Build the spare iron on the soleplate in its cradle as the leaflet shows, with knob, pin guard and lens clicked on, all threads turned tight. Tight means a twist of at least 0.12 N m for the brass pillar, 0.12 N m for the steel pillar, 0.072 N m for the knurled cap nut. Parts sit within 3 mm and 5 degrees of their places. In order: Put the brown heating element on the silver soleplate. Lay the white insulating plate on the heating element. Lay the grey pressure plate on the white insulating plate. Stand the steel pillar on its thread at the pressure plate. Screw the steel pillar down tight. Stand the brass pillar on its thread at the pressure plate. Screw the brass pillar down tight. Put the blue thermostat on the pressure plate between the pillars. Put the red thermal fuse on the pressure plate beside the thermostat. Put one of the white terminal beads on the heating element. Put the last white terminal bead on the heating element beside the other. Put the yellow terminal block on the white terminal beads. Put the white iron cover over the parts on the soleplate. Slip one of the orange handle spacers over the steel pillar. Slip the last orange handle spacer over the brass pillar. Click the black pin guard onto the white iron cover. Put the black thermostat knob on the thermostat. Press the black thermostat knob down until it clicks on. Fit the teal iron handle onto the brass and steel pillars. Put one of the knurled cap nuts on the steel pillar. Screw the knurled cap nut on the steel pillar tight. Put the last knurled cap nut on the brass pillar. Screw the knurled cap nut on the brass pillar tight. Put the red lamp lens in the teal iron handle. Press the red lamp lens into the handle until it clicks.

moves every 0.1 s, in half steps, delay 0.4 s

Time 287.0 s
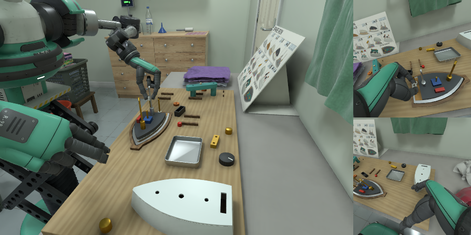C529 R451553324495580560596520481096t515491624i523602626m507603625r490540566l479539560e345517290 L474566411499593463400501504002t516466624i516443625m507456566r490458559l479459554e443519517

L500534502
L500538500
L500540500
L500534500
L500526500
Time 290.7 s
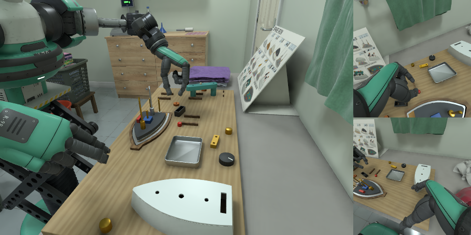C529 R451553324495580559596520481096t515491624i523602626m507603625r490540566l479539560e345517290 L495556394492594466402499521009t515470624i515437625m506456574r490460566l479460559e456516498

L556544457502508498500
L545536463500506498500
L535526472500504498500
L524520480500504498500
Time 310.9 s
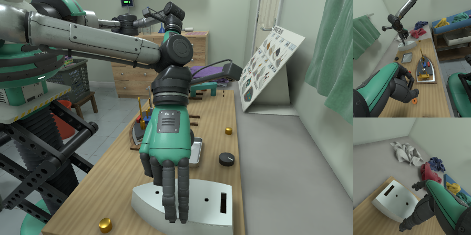C529 R499569314502600501485501401096t515488623i524605624m507606625r490540566l479539560e421496312 L486550433473596490476504597012t515472625i516435625m507456574r490459565l479461559e441518519

R500498498 L513504575504466499500
L509504557504476499500
L507502541502484500500
L505502521500492500500
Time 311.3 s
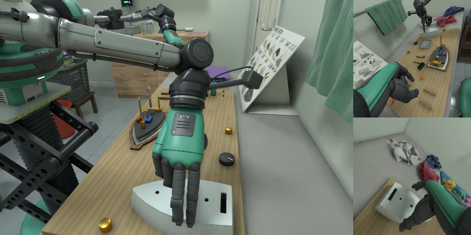C529 R502569313499600500478500402096t515488623i524605624m507606625r490540566l479539560e427500320 L490551456480596482439502579012t515472625i516435625m507456574r490460566l479461559e421511534

hold
hold
hold
hold
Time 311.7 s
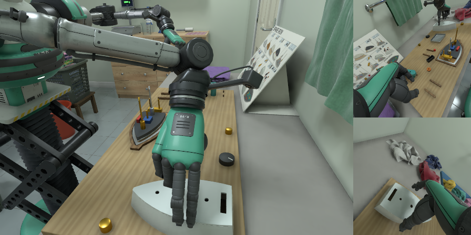C529 R502569313500600500478500402096t515488623i524605624m507606625r490540566l479539560e427499319 L492552467483597481427501568012t515472625i516435625m507456574r490460566l479461559e412506537

R500512498500502500500
R502526498
R502528498
R500520500
R498510500
L498498500
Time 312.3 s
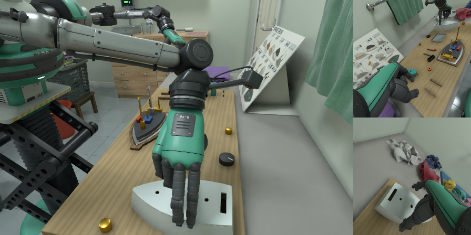C529 R502570313500600500478500402096t515488623i524605624m507606625r490540566l479539560e427500320 L492552467483597480426501568012t515472625i516435625m507456574r490460566l479461559e412506537

hold
hold
Rt500507501i500495501m500498500
R500500500t500509501i500493501m500496500
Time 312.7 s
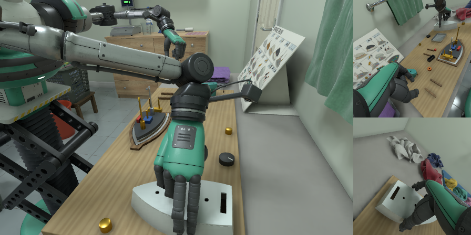C529 R502575312500600500478500403096t515488623i524605624m507606625r490540566l479539560e428502320 L492552467483597480427501568012t515472625i516435625m507456574r490460566l479461559e412506537

Rt500509501i500493501m500495500
Rt500506500i500495500m500495500
Rt500501500i501500500m500495500
Ri500501500m500495500
Rm500495500
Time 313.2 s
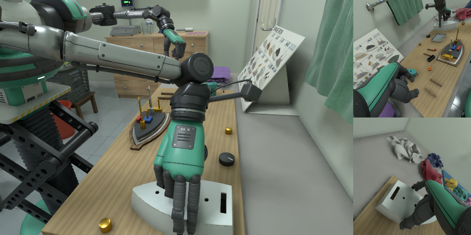C529 R502575312500600500478500403094t515493624i523601625m507604625r490540566l479539560e428502320 L492552467483597480427501568012t515472625i516435625m507456574r490460566l479461559e412506537

Rt500509501i500496501m500498500
Rt501525501i499488502m500492500r500501498l500500498
Rt502538499i499482502m500485500r500500497
Rt502541497i499479502m500481499l501500497
R500494500r500500497
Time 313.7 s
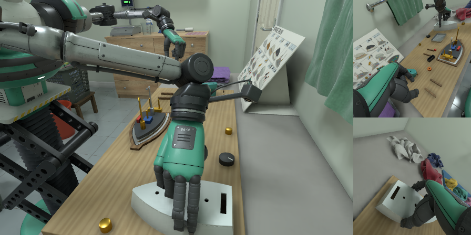C529 R502575312500600500478500403088t515495624i524600625m506597625r490540566l479539560e428502320 L492552467483597480427501568012t515472625i516435625m507456574r490460566l479461559e412506537

R500490500i499479501r500500497l501501497
R500486500
R498484500r500500497l500500498
Rl500500498
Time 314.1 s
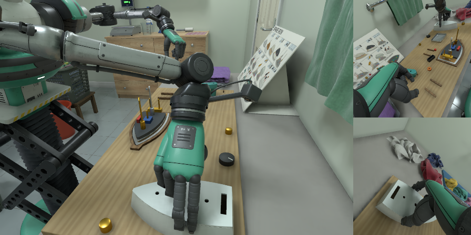C529 R502575312500600500478500403084t515500625i524598626m507598625r490540563l479539557e428502320 L492552467483597480427501568012t515472625i516435625m507456574r490460566l479461559e412506537

R500494500r500500497l500500498
hold
Rr499501498l500501498
hold
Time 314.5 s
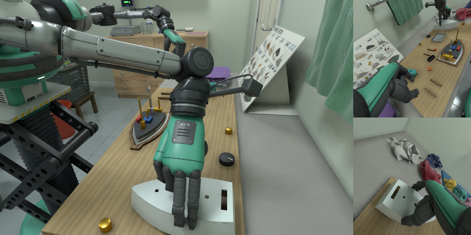C529 R502572312500600500478500403083t515500625i524598625m507598625r491540560l479539554e427501320 L492552467483597480427501568012t515472625i516435625m507456574r490460566l479461559e412506537

R498492500
R498484500m499480499r500501499l500501499
R500470500500498500500
R498458502500492500500
R493446516500484500500r500502499
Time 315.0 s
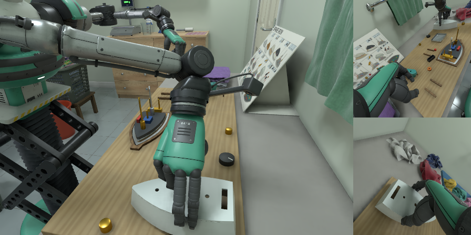C529 R503572312500600500478500403083t515500625i524598625m507598625r490541557l479540552e428501320 L492552467483597480427501568012t515472625i516435625m507456574r490460566l479461559e412506537

R487438534500476500500
R479444560500466500500
R473456582500458502500e476458485
R470464593500454502500e479460488
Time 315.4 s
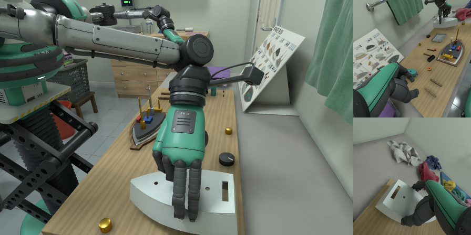C529 R503567313500600500480500402083t515499625i524598625m506597625r490541556l478541551e426498319 L492552467483597480427501568012t515472625i516435625m507456574r490460566l479461559e412506537

R468466597500452502500
R467470598500452502500
R468466597500450502500
R466468596500448502500
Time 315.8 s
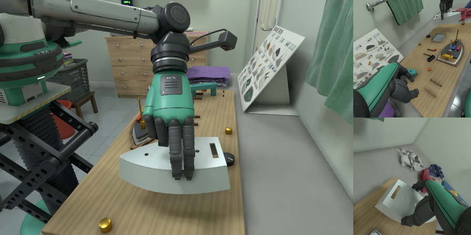C529 R498556324500600499504499400083t515499625i524598625m506597625r490543556l478541551e421490315 L492552467483597480427501568012t515472625i516435625m507456574r490460566l479461559e412506537

R467468598500448500500
R467468598500448500500
R468466597500448502500
R468466595500450502500
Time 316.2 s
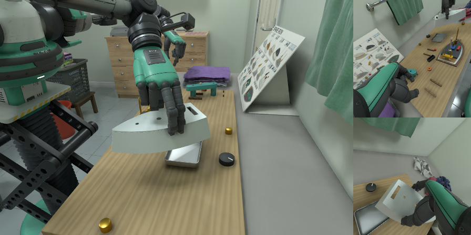C529 R491549345499600499540499408083t515499625i524598625m506597625r490543556l478541551e418483314 L492552467483597480427501568012t515472625i516435625m507456574r490460566l479461559e412506537

R468468595500452502500e502476520
R467468598500454502500
R468470595500456500500
R470486587500460500500
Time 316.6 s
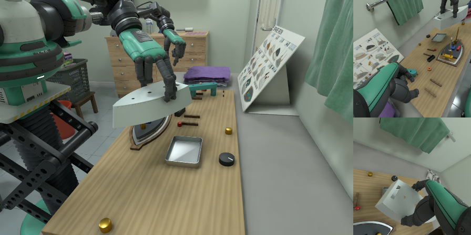C529 R484542366499600498572499430083t515499625i524598625m506597625r490543556l478541551e417479315 L492552467483597480427501568012t515472625i516435625m507456574r490460566l479461559e412506537

R475508571500466500500
R485532542500476500500
R495548515502486500500
R498556502
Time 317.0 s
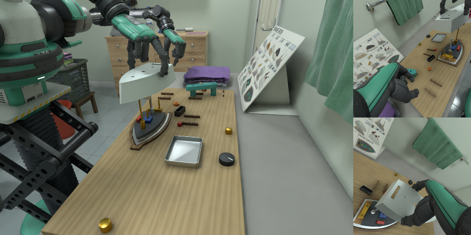C529 R477536387499600497591499459083t515499625i524598625m506597625r490543556l478541551e419474321 L492552467483597480427501568012t515472625i516435625m507456574r490460566l479461559e412506537

R502552500i498478502
R500544500
R500534500
R500518498
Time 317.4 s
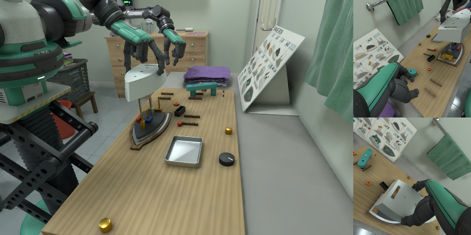C529 R473540397500600496597499477083t515499625i524598625m506597625r490543556l478541551e422476324 L492552467483597480427501568012t515472625i516435625m507456574r490460566l479461559e412506537

hold
hold
R498498500
hold
